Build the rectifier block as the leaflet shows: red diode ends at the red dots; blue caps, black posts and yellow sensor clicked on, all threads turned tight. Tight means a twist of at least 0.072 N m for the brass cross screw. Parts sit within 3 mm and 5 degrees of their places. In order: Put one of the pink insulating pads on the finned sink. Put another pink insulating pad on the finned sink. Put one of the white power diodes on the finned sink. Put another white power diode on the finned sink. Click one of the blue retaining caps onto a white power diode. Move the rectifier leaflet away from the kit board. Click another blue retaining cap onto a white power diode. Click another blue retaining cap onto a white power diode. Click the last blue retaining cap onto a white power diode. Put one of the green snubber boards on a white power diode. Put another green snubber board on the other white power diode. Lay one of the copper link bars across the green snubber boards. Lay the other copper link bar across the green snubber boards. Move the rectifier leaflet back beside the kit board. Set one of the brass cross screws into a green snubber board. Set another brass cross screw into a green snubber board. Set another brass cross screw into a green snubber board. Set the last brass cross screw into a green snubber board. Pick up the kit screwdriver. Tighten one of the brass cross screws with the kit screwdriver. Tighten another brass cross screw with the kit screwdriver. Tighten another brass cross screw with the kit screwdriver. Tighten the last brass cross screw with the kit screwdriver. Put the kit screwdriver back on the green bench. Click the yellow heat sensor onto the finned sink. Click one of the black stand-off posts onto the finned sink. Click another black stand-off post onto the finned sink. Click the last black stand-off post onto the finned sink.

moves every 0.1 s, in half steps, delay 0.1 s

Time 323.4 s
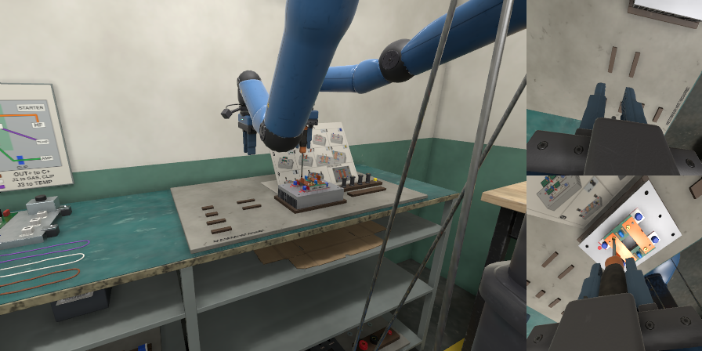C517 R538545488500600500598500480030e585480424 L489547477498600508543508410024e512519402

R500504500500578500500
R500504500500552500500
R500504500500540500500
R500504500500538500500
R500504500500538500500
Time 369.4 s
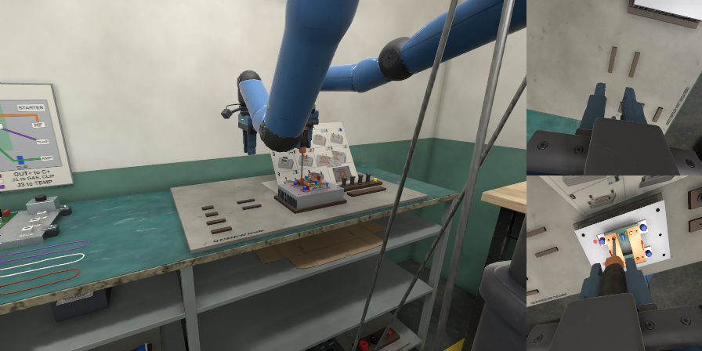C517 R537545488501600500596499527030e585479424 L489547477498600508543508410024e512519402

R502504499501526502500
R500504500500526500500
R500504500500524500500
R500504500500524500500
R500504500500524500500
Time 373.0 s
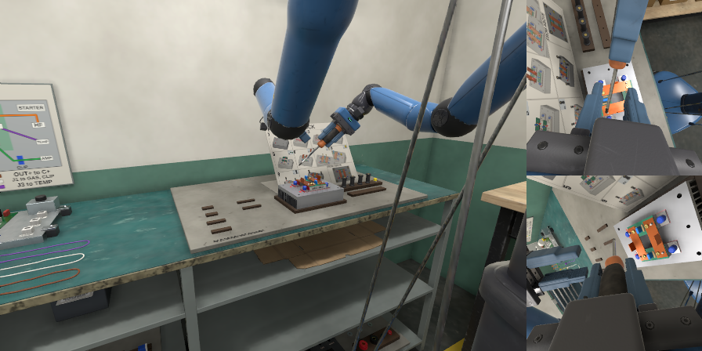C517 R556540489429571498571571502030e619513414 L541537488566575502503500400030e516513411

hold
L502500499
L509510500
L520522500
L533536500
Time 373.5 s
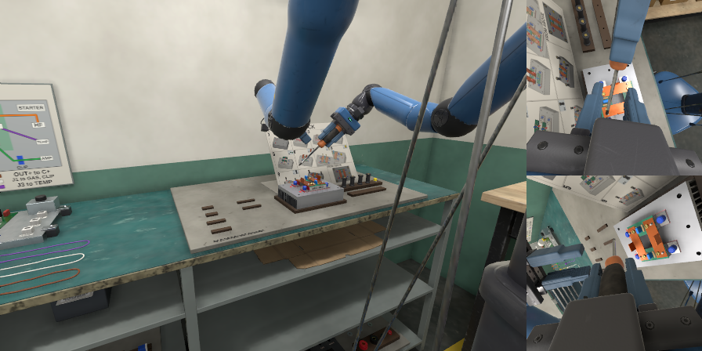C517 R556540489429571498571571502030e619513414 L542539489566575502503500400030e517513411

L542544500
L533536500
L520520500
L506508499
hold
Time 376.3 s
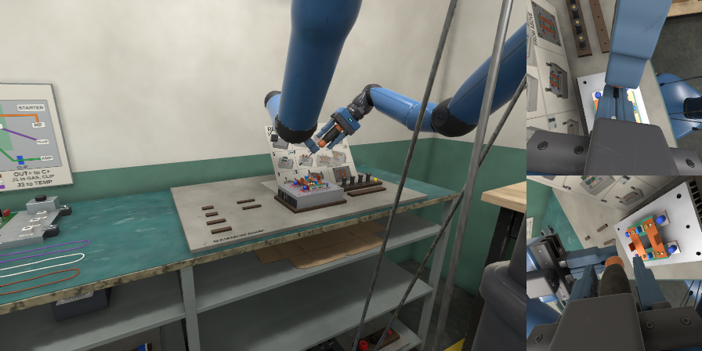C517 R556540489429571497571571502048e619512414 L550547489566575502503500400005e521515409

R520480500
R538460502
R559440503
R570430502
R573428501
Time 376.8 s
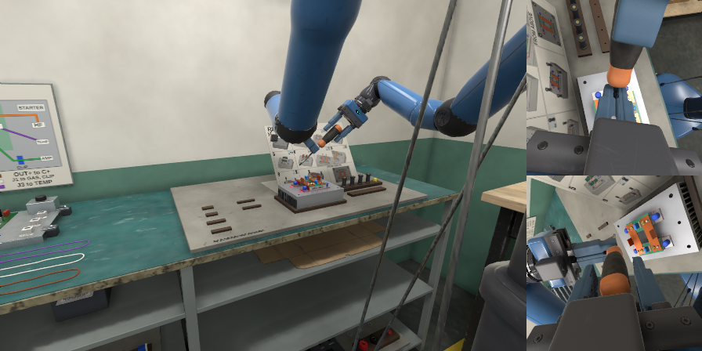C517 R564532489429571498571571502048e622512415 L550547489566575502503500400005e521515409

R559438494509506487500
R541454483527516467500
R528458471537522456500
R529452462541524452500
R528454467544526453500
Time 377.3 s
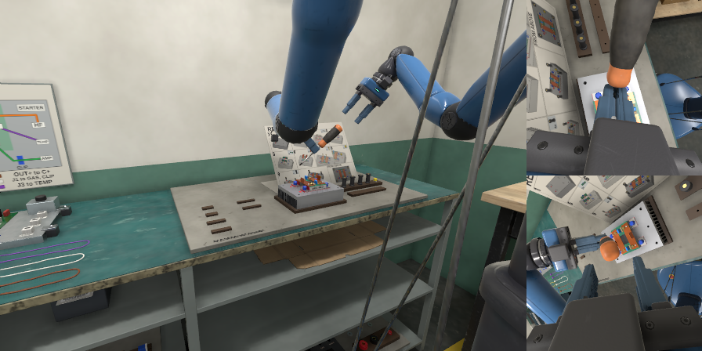C517 R579517486446582517584554505048e623515412 L551548489566575502503500400005e521515409

R526462476544526457500
R519476489532518469500
R509490496515508484500
hold
hold
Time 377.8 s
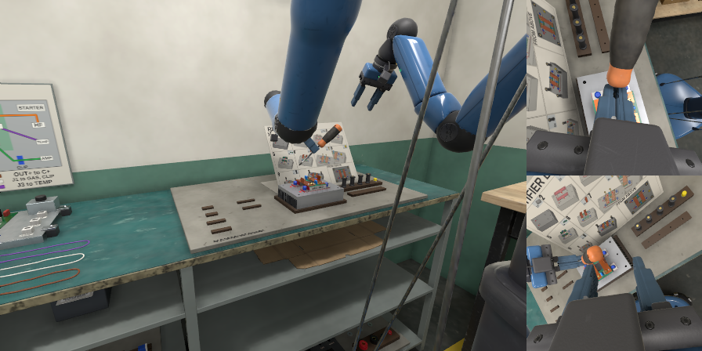C517 R585508480479584550597524500048e616520403 L550547489566575502503500400005e521515409

hold
R499498498 B502501501
B506504504
B512508509
B518512513
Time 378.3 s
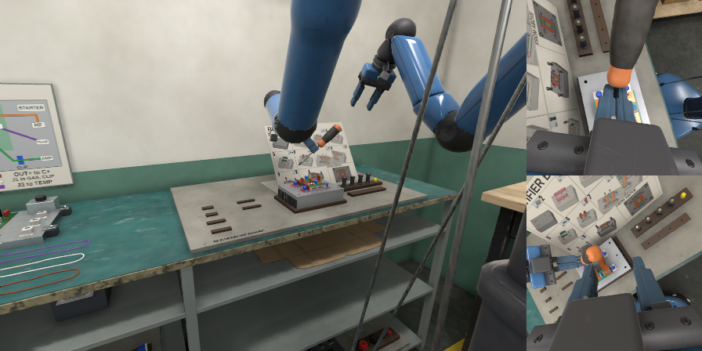C517 R584508481479584551597524501048e615520405 L549547489566575503504500400005e519515410

L494504507499500498500 B523516515
B526518517
B528519519
B529519520
B527518519
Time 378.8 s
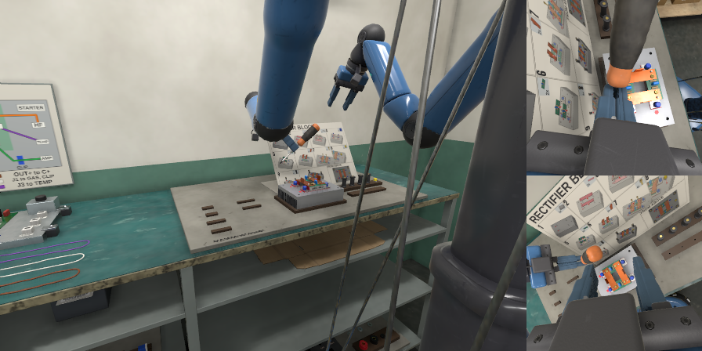C517 R565508494476584549597523506048e601520419 L530548500566575506510500400005e506515418

B524516517
B521514515
B517511512
B511507507
hold
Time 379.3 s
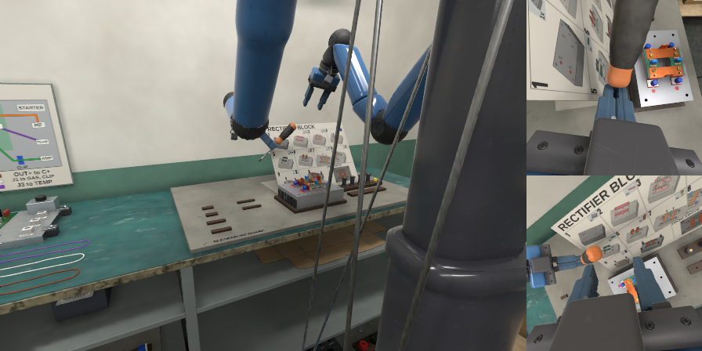C517 R546508505474584547596523512048e587520432 L511548509566575510516500401005e492515426

hold
hold
hold
hold
hold
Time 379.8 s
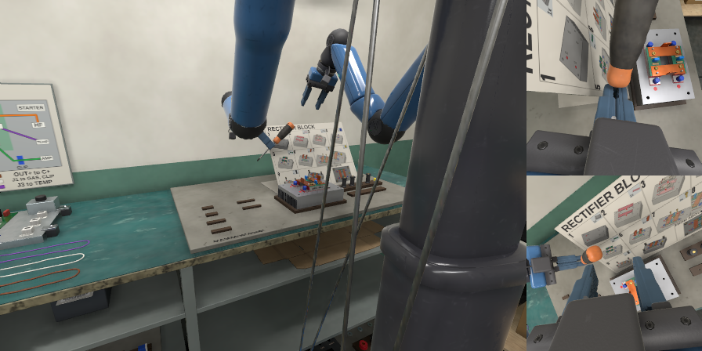C517 R545508505473584547596524513048e586520433 L510547509565575511516500401005e491515426

hold
hold
hold
hold
L482506475484480508500
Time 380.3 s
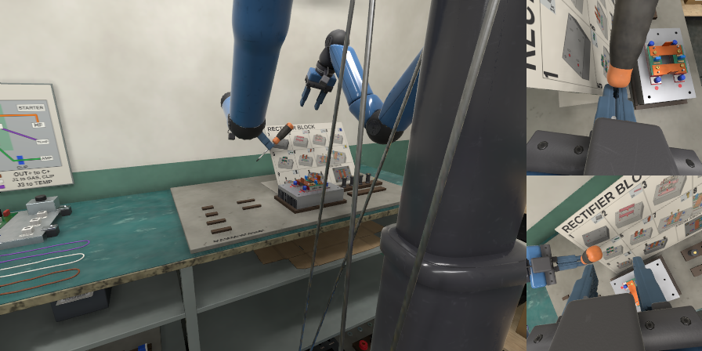C517 R544508506473584547596523513048e586520433 L509548510565575511516500401005e491515426

L456516454465460514500
L433526439459452517500
L414530430462450518500
L399530433464450517500
L390528446467448518500
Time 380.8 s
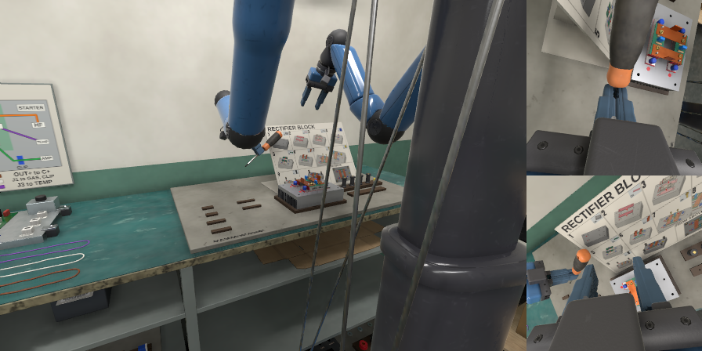C517 R545508506473584547596524513048e586520433 L496553497552585509550479416005e489521418

L382526465469446519500
L376526481472446520500
L373524498473444522500
L375526511477442522500
L376536514480442523500
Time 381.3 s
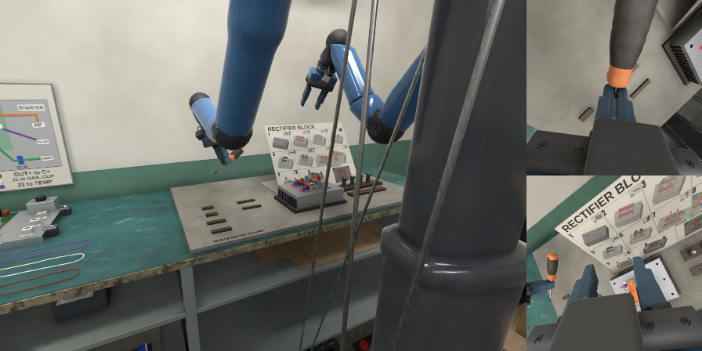C517 R545508506473584547596524513048e586520433 L463560489532595505587473460005e481519417

L385552515483442524500
L404574512487442524500
L426590508489442523500
L454590506491444524500
L478582504495448522500
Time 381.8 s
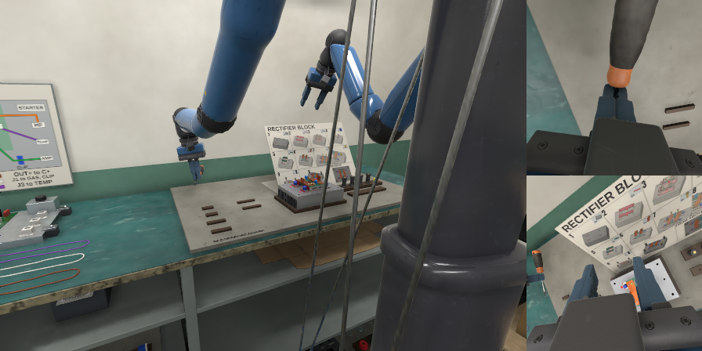C517 R545508506473584547596523513048e586520433 L435578493511599501598489517005e471510425

L492564502498468514500
L497544499
L500520500
hold
hold
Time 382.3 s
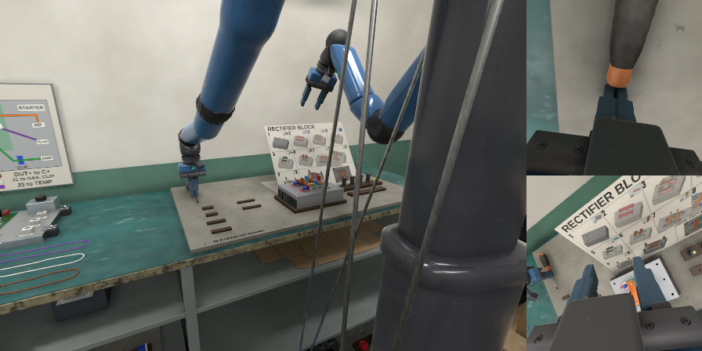C517 R545508506473584547596523513048e586520433 L432593493500600499591500541005e470505429

hold
L501500502500500500513
hold
hold
hold
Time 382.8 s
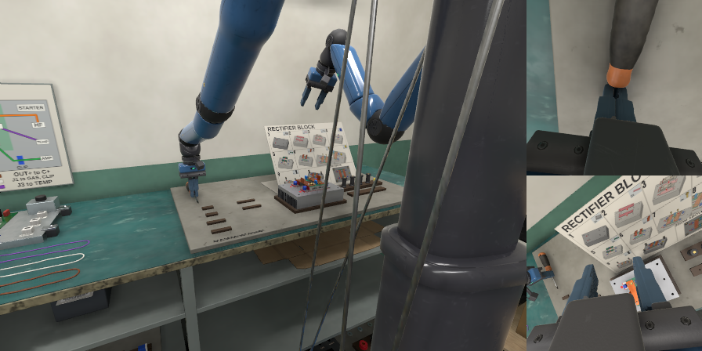C517 R545508506473584547596523513048e586520433 L432593493500600500591500541005e470505430

hold
hold
R504502500498502501480 L501494497
R522518505491506500500 L499472498
R544538513485512501500 L504448500
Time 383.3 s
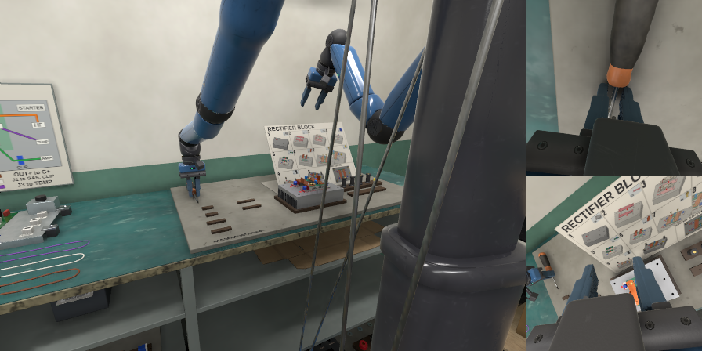C517 R545508506473584547596524513048e586520433 L432593493500600499591500541018e470505429

R565556520482516500500 L531440494
R583570525482518500500 L560442487
R592576527482518500500 L570452484500500500500
R593576529484518499500 L566464486
R593578529483518497500 L552476489500498500500
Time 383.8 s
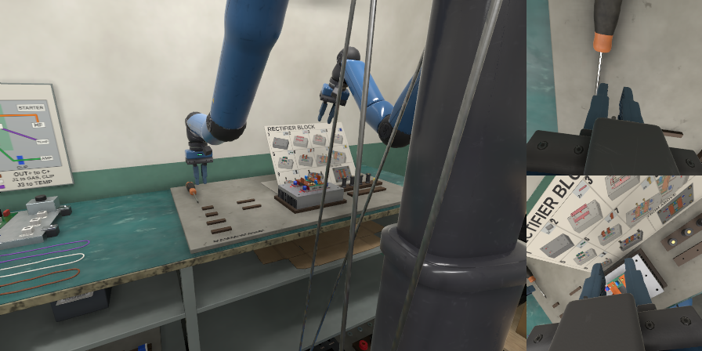C517 R563524511479591536597524494028e596523433 L442578491500600500591500541018e479517420

R589578529483518497500 L536486492
R587576530483518497500 L518494496
R590576530485518496500
R592576530485518496500
R592576527485520496500
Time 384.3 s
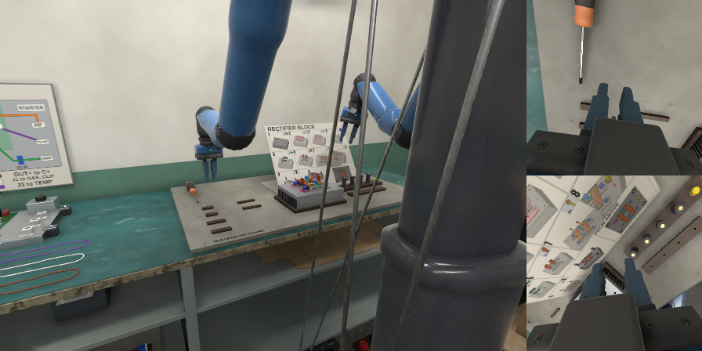C517 R589546519486596524595520474028e605524434 L450575489500600500591500542018e484520416

R593576529486520493500
R592576530486518493500
R589574529486518493500
R584574527486520493500
R571568524488520493500
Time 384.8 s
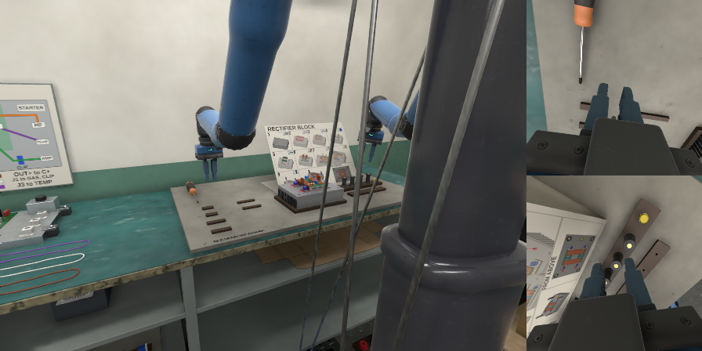C517 R612566526493599512589512457028e614519442 L450575489500600500591500542018e484520417

R558560519488518493500
R536546511490512494500
R515534504496508495500
R504518500498504496500
hold
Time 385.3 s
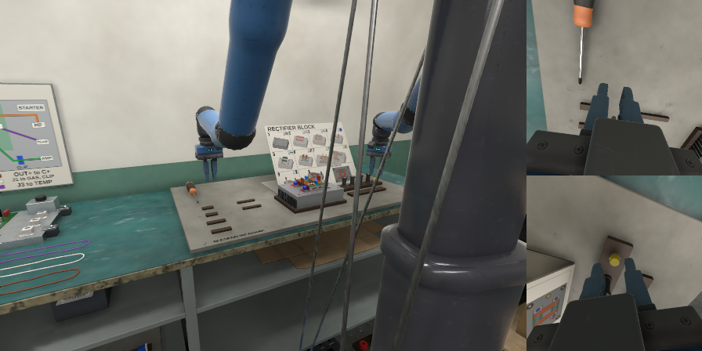C517 R627584531499600500582501442028e618509453 L450575489500600500591500542018e484520417

hold
hold
hold
hold
R498500501
R499500503
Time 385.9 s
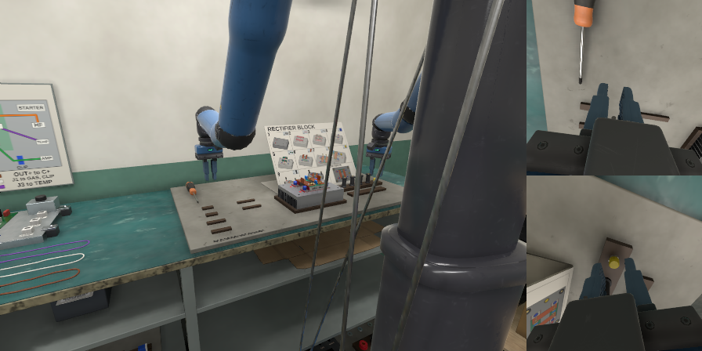C517 R628584531500600500581500442028e618508453 L450575489500600500591500542018e484520417

hold
hold
R499508498
R499518498
R499522498
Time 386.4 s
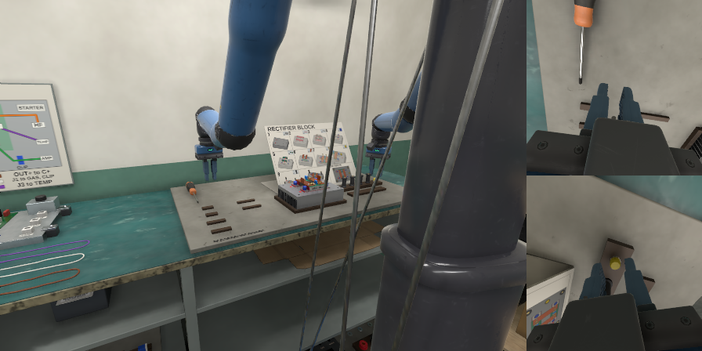C517 R627585531500600500581500442028e618508454 L450575489500600500591500542018e484520417

R500520500
R500516500
R500510500
hold
hold
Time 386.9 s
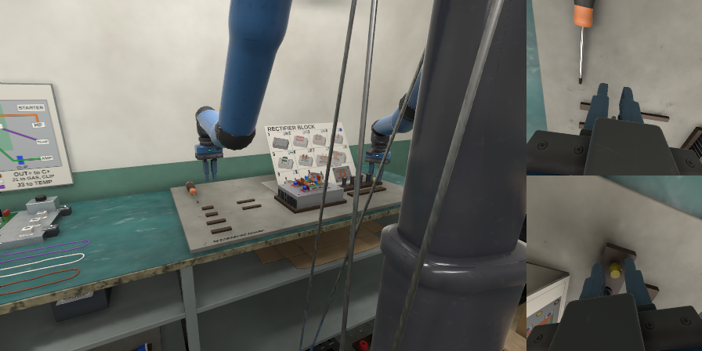C517 R627590531500600500581500442028e619506456 L450575489500600500591500542018e484520417

hold
hold
R500500500502500499479
hold
R499498498500500500500
hold
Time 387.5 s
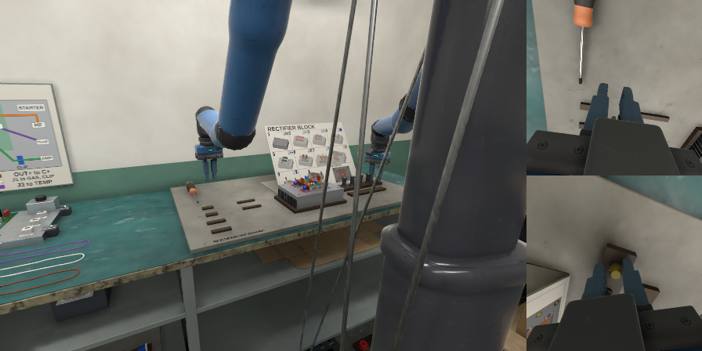C517 R627590531500600501581500442017e618506455 L450575489500600500591500542018e484520417

R502500499
hold
R500492500
R499476498
R496452495500496500500
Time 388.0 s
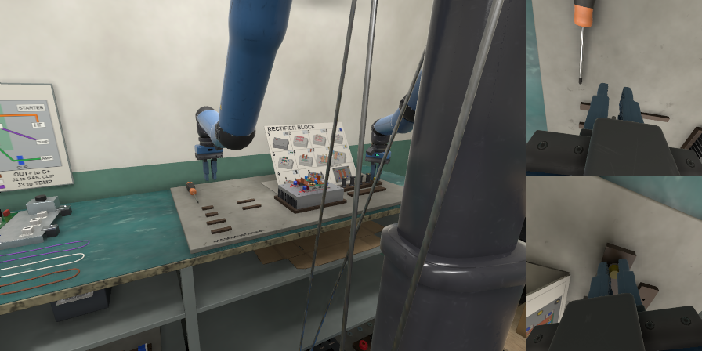C517 R627589531500600500581500442014e618506455 L450575489500600500591500542018e484520417

R490422494500488500500
R472410482500482500500
R446414466498482501500
R423434450498482501500
R408464442498482501500
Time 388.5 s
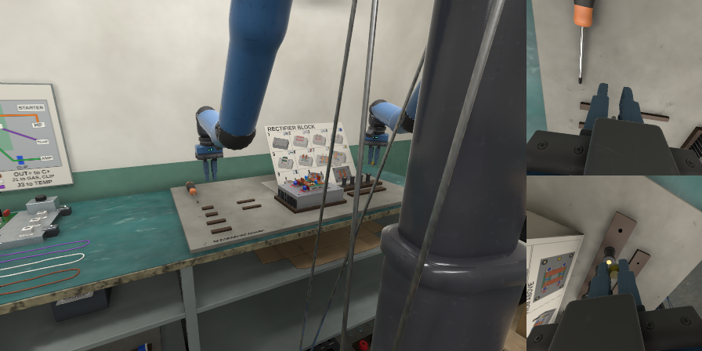C517 R619568526500600501588501453014e615515447 L450575489500600500591500542018e484520417

R399488437497480499500
R397502436497480499500
R397510436498482501500
R398514435501482502500
R399514437501482502500
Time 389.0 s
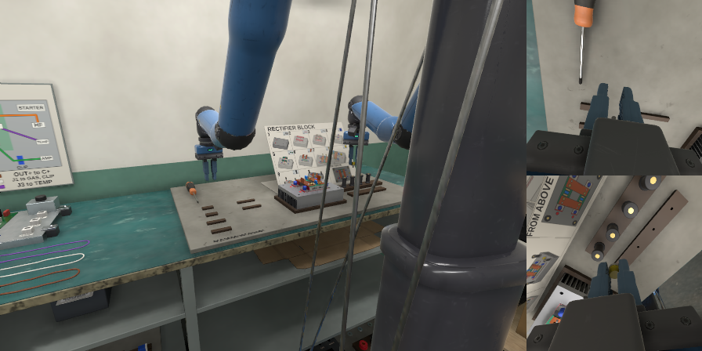C517 R594566511501600500595500468014e605524433 L450575489500600500591500542018e484520417

R399514437498482501500
R408516442498482501500
R423520450500482500500
R443524465500484500500
R469530481498488501500
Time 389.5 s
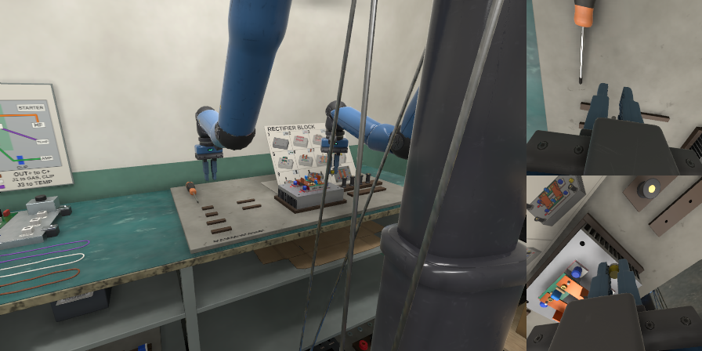C517 R568571495501600501599499485014e597528422 L450575489500600500591500542018e484520417

R490524494499494503500
R499510498
hold
R500500500
hold
R501500497
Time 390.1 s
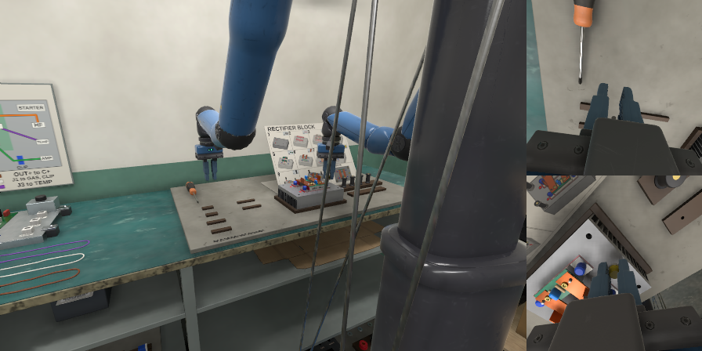C517 R564575492500600500600500490014e597529420 L450575489500600500591500542018e484520417

R501504493
R503508492
R502510495
R500512500
R500514500
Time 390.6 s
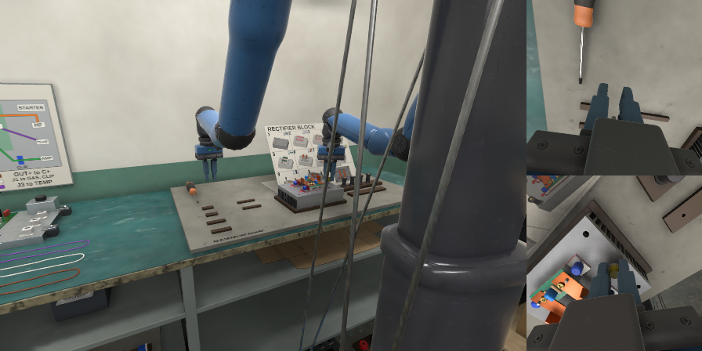C517 R564577491500600500600500490014e597529419 L450575489500600500591500542018e484520417

R500514500
R500512500
R500516500
R500520500 L501500502
R500522500
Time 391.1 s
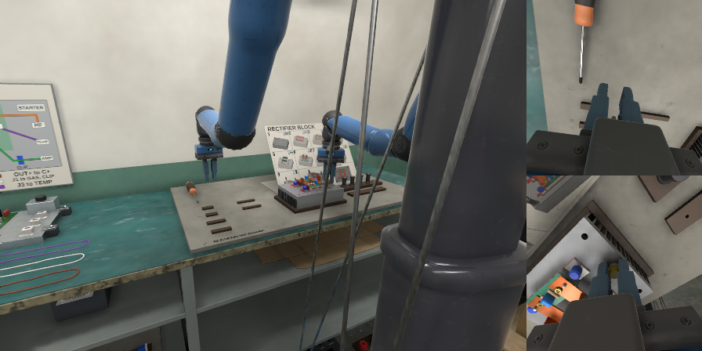C517 R564579491500600501600500490014e597529419 L450574489500600500591500542018e484520417

R500522500
R500518500
R502512499 L500502504
R502506499
R500498500
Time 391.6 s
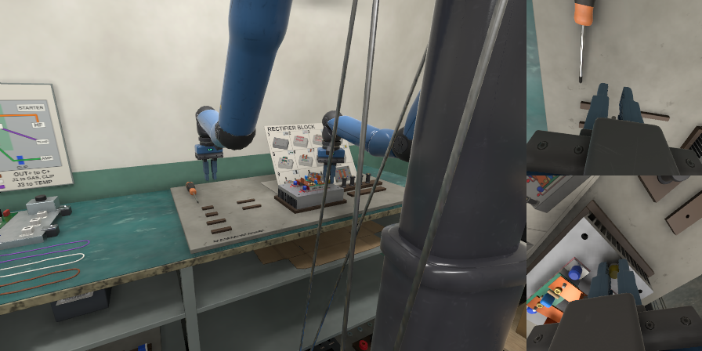C517 R564579491500600501600500490014e597529418 L450574489500600500591500542018e484520417

R500496500
hold
hold
R500494500500500500510
R500494500500500500509
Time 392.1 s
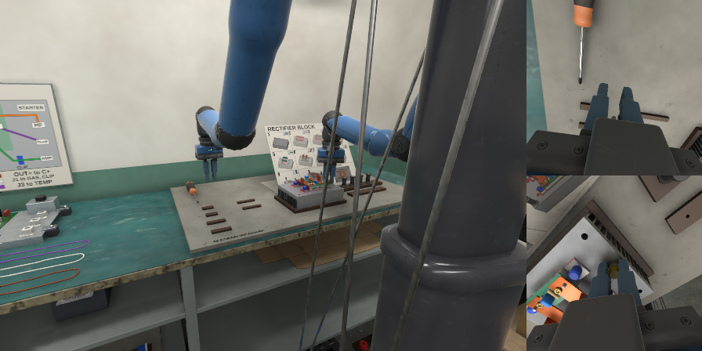C517 R564579491500600501600500490014e597530418 L450575489500600500591500542018e484520417

hold
hold
R502498499
hold
R500492500
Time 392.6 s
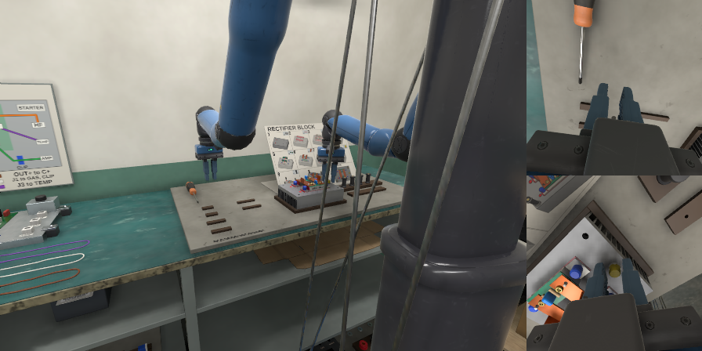C517 R564579491500600501600500490023e597529418 L450575489500600500591500542018e484520417

R500476500
R513468514500504500512
R540470537500512500500
R560478556500518500500
R573492569499520498500
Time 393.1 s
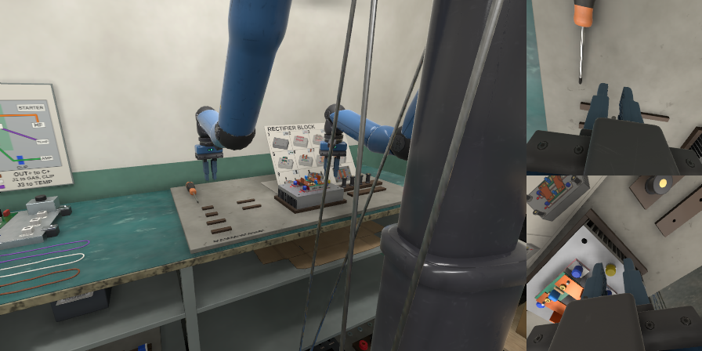C517 R568573495500600501599500486033e598528421 L450575489500600500591500542018e484520417

R573504569499520498500
R562512561500520500500
R544520541500518500500
R523526520500512500500
R508522507502506499500
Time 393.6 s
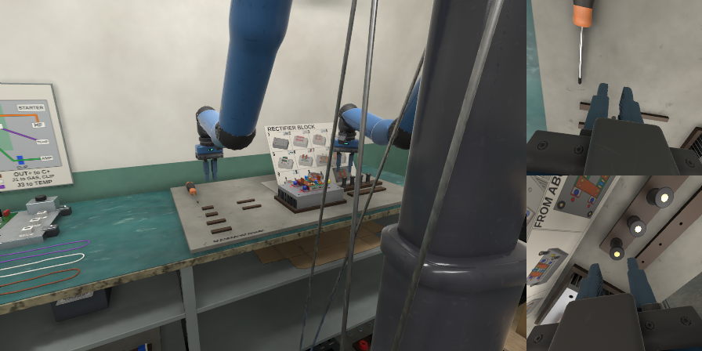C517 R585575511500600500595500468035e602523433 L451575490500600500591500542018e484520417

R501510502
hold
hold
hold
R499508498
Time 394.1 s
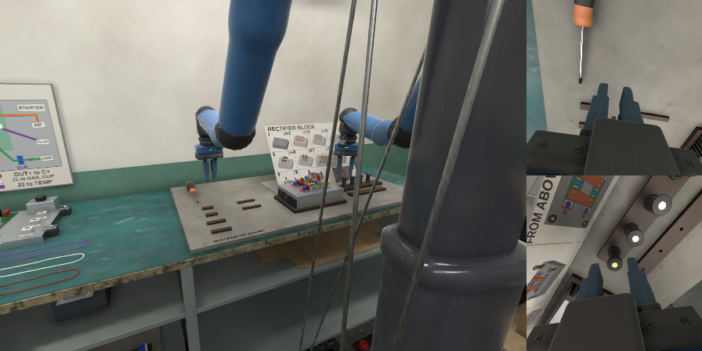C517 R586578512500600500594500465035e602523434 L450575489500600500591500542018e484520417

R499518498
R501524497
R501524497
R500518500
R500512500
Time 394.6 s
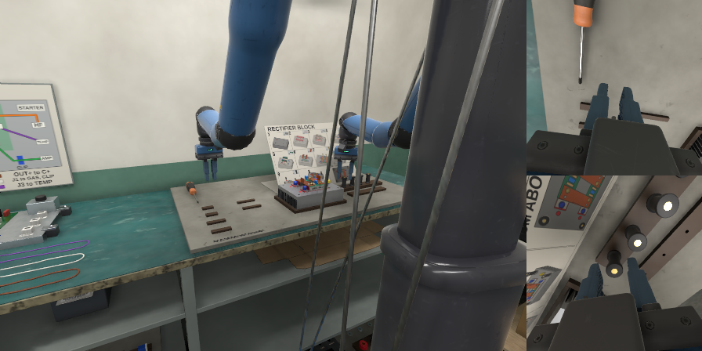C517 R586582512500600500594500465035e602523433 L450575489500600500591500542018e484520417

hold
hold
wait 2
R500500500500500500476
hold
hold
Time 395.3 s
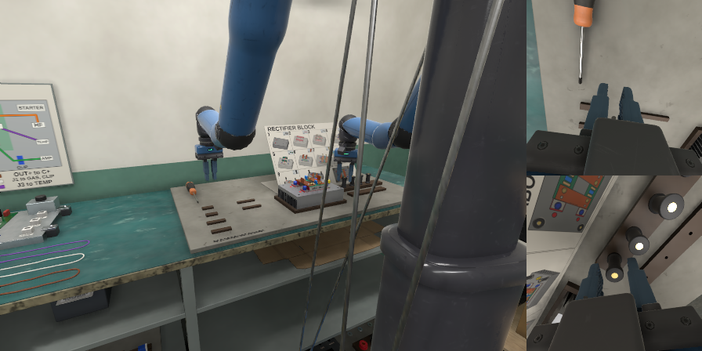C517 R586584512500600501594500465035e602523433 L450575489500600500591500542018e484520417

hold
hold
hold
R499496498
R499482498
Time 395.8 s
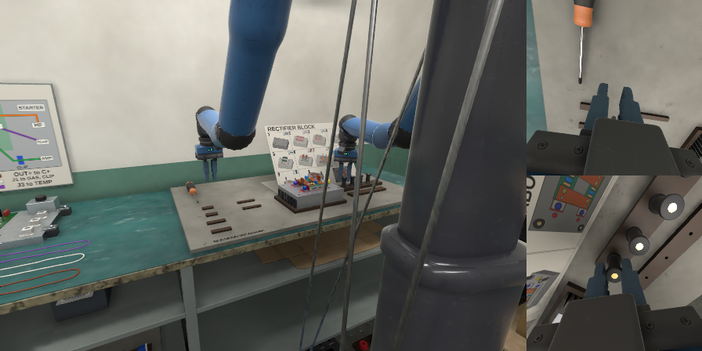C517 R586584512500600501594500465021e602523433 L450575489500600500591500542018e484520417

R496462497
R480434492498492501500
R459416484498482501500
R427424473500478500500
R400444461499478498500
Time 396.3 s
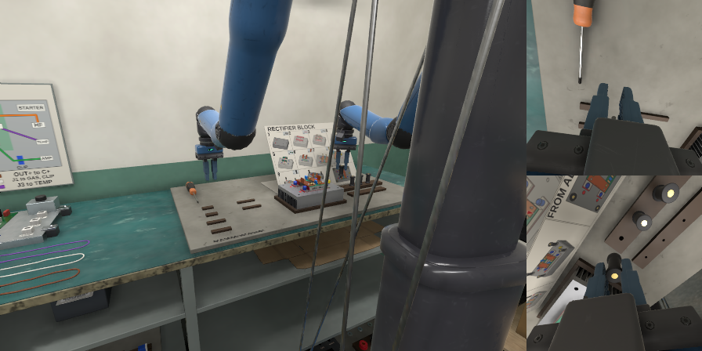C517 R582571510500600500596500472021e600523433 L451575489500600500591500542018e484520417

R385464457499480498500
R382478456498480501500
R381486455499478503500
R380490453499478503500
R381494455500478500500
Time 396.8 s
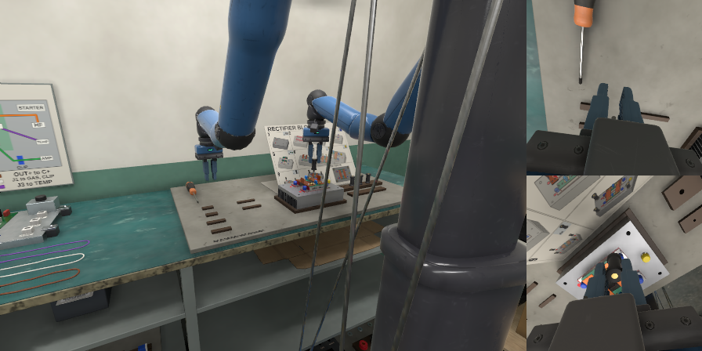C517 R548561498500600500600500494021e588522431 L450575489500600500591500542018e484520417

R384500456500478500500
R400514461501480502500
R421528469499480503500
R452536483499484503500
R483536492500490500500
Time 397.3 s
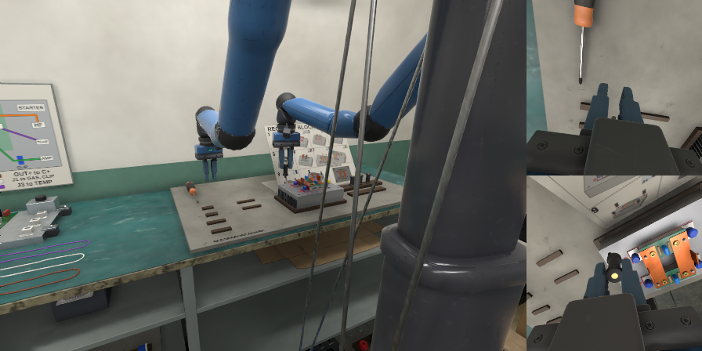C517 R521565488500600500599500513021e575517429 L450575489500600500591500542018e484520417

R499524498
hold
hold
hold
R501500497
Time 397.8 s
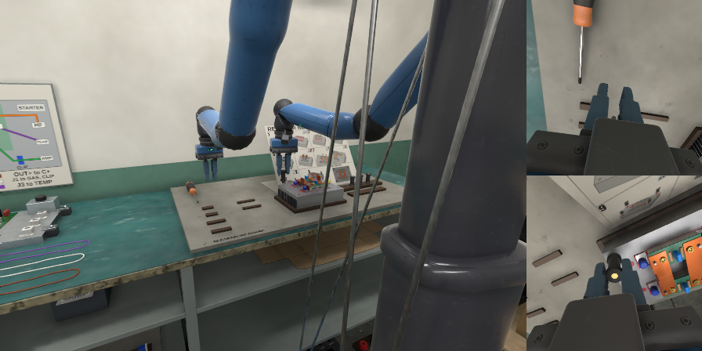C517 R520569487500600500599500516021e574517429 L451575489500600500591500542018e484520417

R502502495503500501500
R503504492
R503504492502500499500
R502504495
R499510498
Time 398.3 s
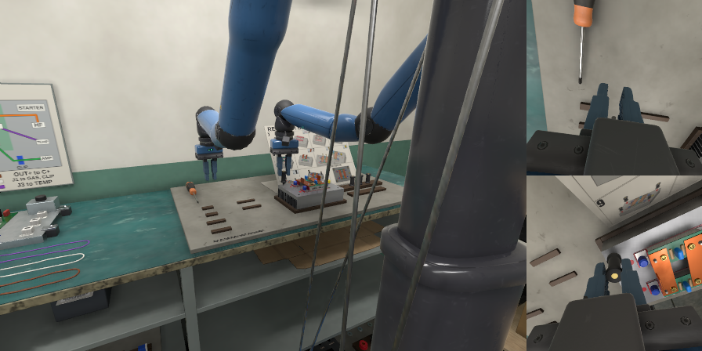C517 R520570486500600502599499516021e575519427 L450575489500600500591500542018e484520417

R500514500
R500516500
R500516500
R500514500
R502516499
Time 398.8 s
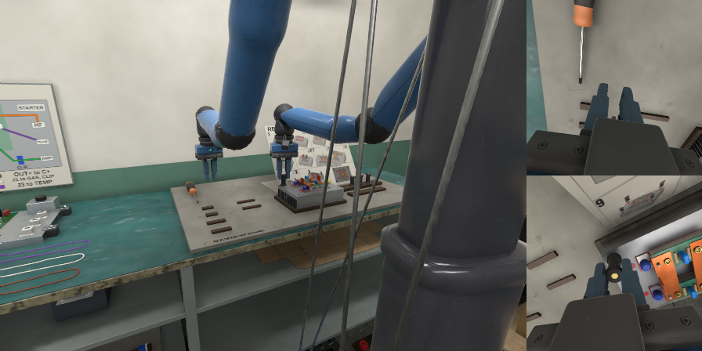C517 R520573486501600502599499516021e575519427 L450575489500600500591500542018e484520417

R502520499
R500522500
R500518500
R502514499
R502506499
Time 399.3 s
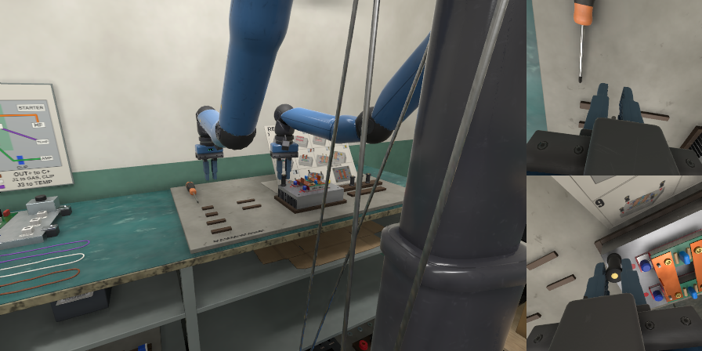C517 R520573486500600502599499516021e575519427 L451574489500600500591500542018e484520417

R502500499
R502494499
hold
R500492500
hold
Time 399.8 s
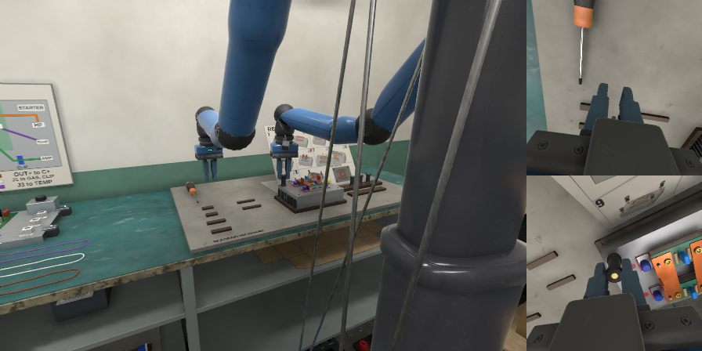C517 R520573486500600502599499516021e575519427 L450575489500600500591500542018e484521417

hold
R502498499500500500500
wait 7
R502500499500500500510
R502500499500500500508
hold
hold
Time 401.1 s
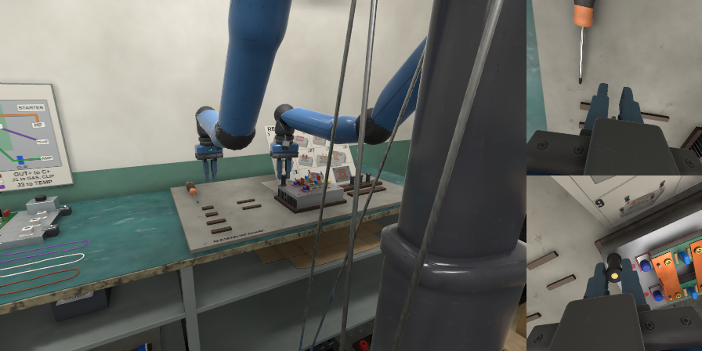C517 R520573486500600502599500516021e575519427 L450575489500600500591500542018e484520417

hold
R500498500
hold
R499486498
R499468498500500500506
